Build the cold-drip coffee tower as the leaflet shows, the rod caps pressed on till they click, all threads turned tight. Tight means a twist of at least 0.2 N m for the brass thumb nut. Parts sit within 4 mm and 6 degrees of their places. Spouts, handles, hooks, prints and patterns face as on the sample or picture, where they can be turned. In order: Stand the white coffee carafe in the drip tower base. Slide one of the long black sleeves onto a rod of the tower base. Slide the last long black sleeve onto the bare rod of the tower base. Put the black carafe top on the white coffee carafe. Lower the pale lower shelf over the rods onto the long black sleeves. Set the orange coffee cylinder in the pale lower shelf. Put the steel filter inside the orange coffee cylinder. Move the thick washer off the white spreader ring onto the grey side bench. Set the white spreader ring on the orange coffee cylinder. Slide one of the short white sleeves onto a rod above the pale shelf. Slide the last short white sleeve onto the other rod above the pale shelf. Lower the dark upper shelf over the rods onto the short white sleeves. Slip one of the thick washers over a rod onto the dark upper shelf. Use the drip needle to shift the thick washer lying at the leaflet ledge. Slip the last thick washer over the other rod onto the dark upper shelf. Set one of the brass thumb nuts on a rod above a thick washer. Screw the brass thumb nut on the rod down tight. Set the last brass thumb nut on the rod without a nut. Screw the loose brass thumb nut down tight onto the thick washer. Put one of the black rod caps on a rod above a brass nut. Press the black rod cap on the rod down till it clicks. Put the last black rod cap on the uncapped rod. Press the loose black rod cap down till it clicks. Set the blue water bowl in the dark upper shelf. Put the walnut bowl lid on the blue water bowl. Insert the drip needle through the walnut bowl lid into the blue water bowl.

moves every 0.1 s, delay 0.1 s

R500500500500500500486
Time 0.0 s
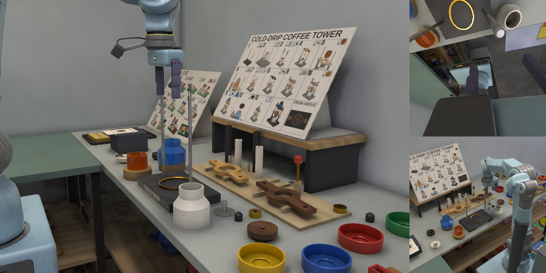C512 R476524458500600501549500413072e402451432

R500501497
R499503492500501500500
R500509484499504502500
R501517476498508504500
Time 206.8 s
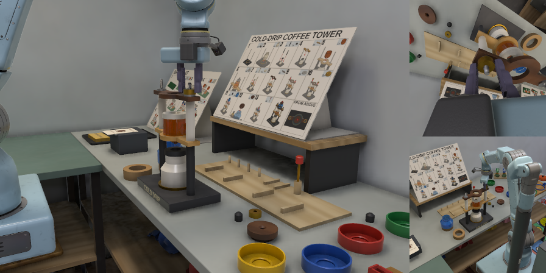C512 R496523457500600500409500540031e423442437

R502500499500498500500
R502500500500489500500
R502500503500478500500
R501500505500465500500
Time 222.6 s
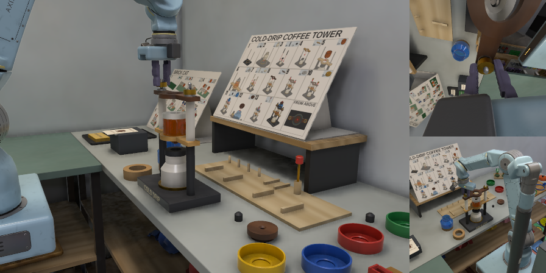C512 R475522495500600500427500432026e420442442

R503501495500550500500
R502501495500549500500
R501501494500551500500
R499501495500550500500
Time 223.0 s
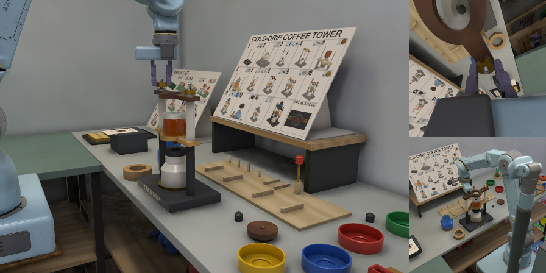C512 R476522493500600500400500499026e418441444

R498501495500549500500e495499499
R498501496500548500500e495499498
R498501497500539500500
R498501498500529500500
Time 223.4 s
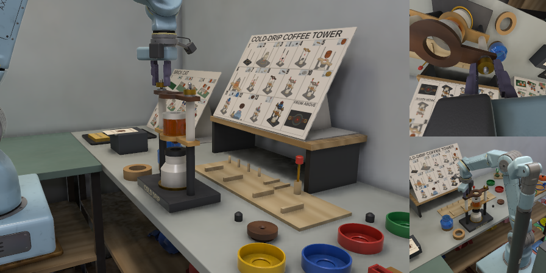C512 R475522491500600501419500559026e416441443

R499501499500515500500
hold
hold
R501500500500500500510
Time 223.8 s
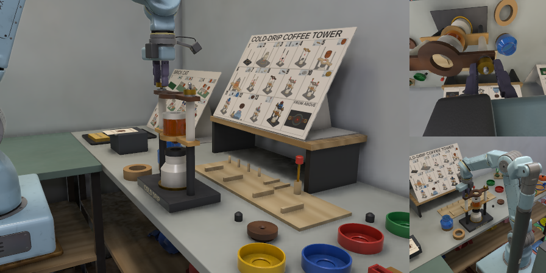C512 R474522490500600501438499579026e415440444

R502500501500500500508
R502500500
R501499499500498500500
R502499499500489500500
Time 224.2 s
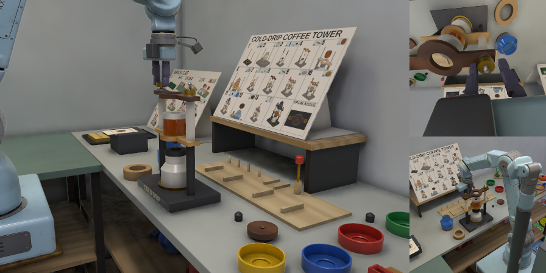C512 R475522490500600501438499579034e415441444

R503500502500476500500
R504501504500462500500
R504500506500453500500
R503500507500448500500
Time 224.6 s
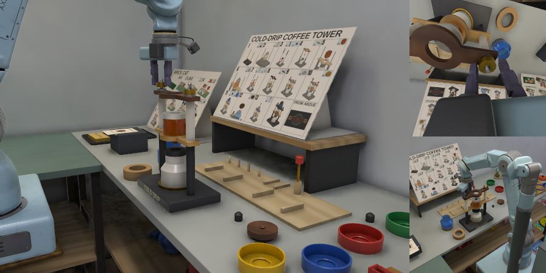C512 R476522491500600501416500554034e417441444

R501500507500447500500
R499500508500446500500
R498500507500447500500e507502496
R497500507500447500500e507501495
